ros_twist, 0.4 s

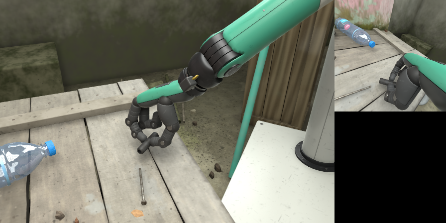R 309 -387 28, 27 -5 -96, -17 -99 0, 2, tips 25 41 133, 28 71 136, 8 56 79. Camera 847 -80 504, -76 -37 -53, -43 90 0

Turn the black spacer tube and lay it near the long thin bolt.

twist: {linear: {x: 0.007, y: -0.011, z: -0.002}, angular: {x: 0.00, y: 0.01, z: 0.37}}
gripper: {position: 0.000}
thumb: {thumb_x: 0.000, thumb_y: 0.000, thumb_z: 0.000}
index: {index_x: 0.000, index_y: 0.000, index_z: 0.000}
middle: {middle_x: 0.000, middle_y: 0.000, middle_z: 0.000}
